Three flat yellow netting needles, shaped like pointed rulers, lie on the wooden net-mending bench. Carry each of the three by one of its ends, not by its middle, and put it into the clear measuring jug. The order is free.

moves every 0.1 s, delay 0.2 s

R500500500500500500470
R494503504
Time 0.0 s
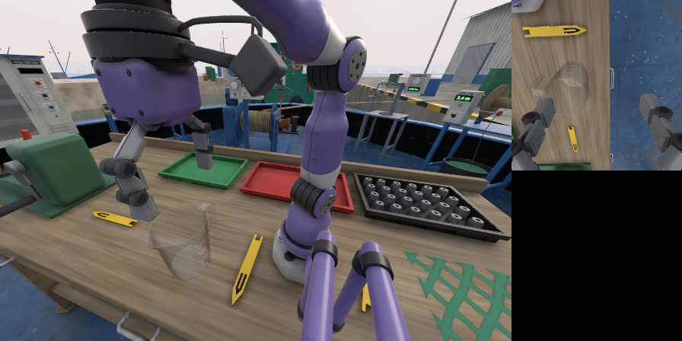C529 R482526292500600500471500404082

R484509511499500502500
R474516518499500503500
R466521524499500504500
R461524529499499505500
R459525530499499506500
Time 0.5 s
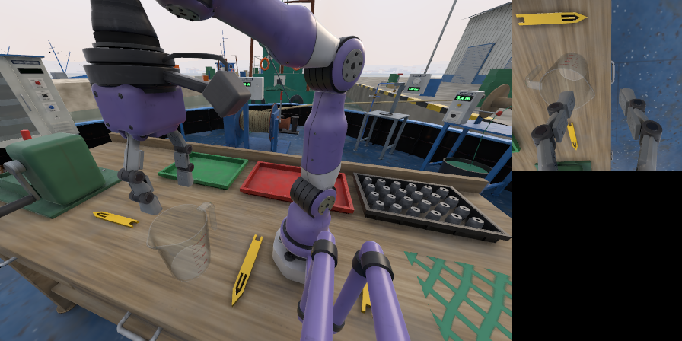C529 R473531297498600499471498404051

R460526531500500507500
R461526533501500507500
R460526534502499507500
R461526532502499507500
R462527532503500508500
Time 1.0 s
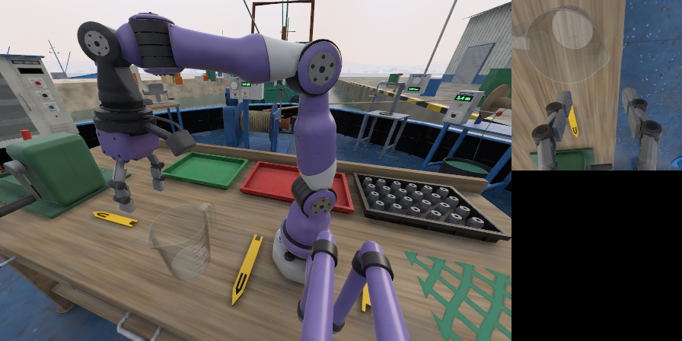C529 R454544312488599498472494404052

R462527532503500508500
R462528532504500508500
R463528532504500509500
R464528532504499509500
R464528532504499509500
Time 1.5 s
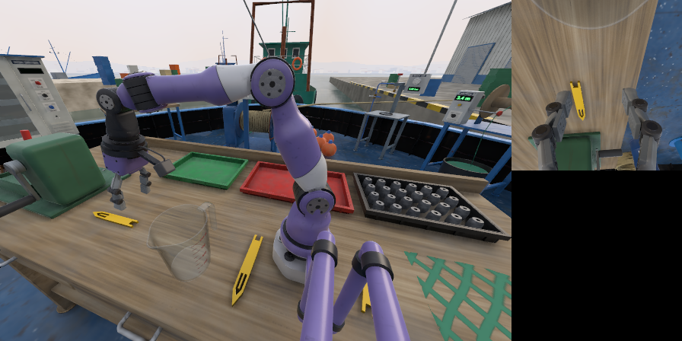C529 R430561331475597502474495404052

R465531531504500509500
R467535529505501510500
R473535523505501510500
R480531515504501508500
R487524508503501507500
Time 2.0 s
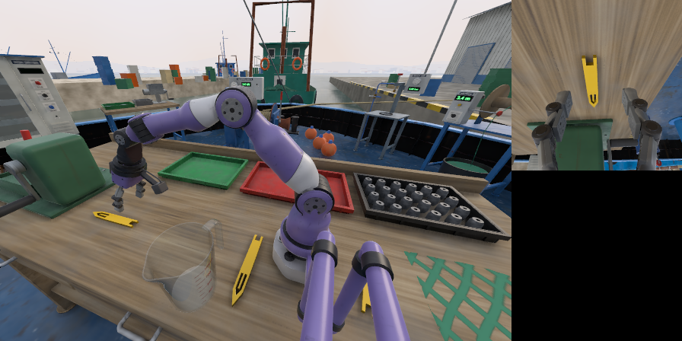C529 R413576346461592508475498403052

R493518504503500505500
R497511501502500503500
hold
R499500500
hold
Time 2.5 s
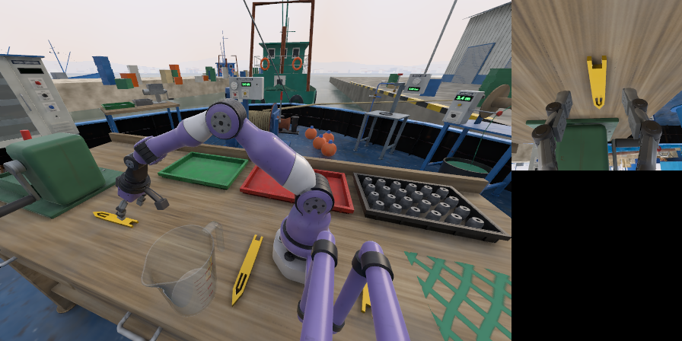C529 R407588350452587513474500403052

R500500500
R498507500
R494518501
R492525502
R491525503
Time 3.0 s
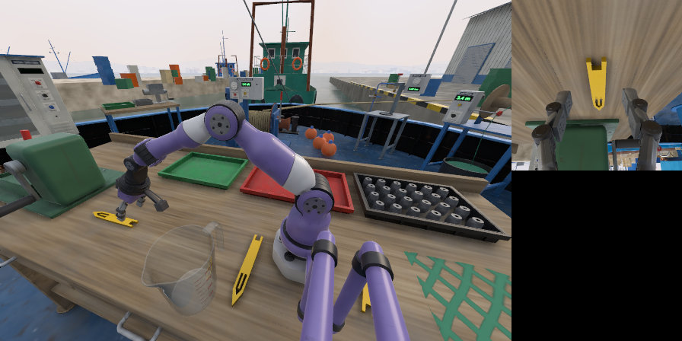C529 R406590350452587513474500404052

R492521503
R494515502
R496509501
hold
hold
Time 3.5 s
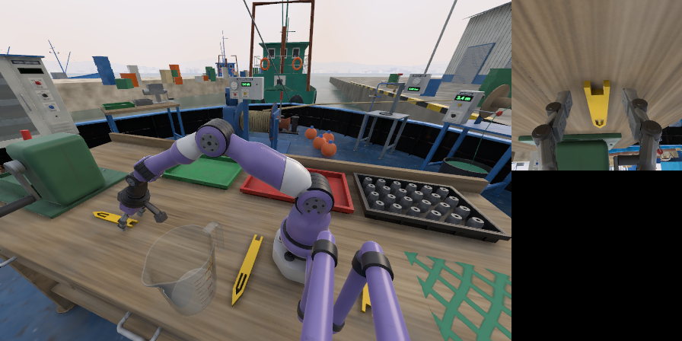C529 R402602352452587513474500404052

R500499500500501500460
R500500500500501500460
R500500500500500500460
hold
R500500500500500500460
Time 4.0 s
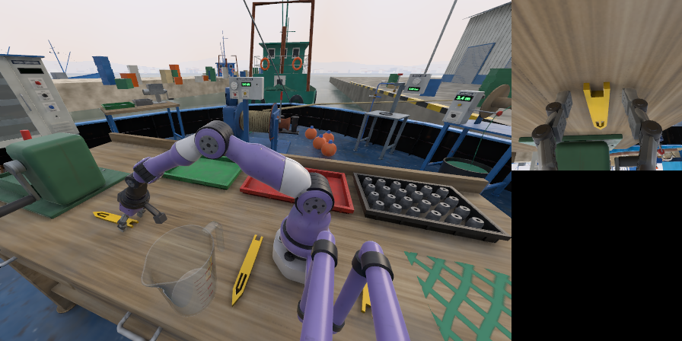C529 R402602352452587514473500404052

R500500500500500500465
hold
hold
R500491500
R502481500
R509472503500499497500
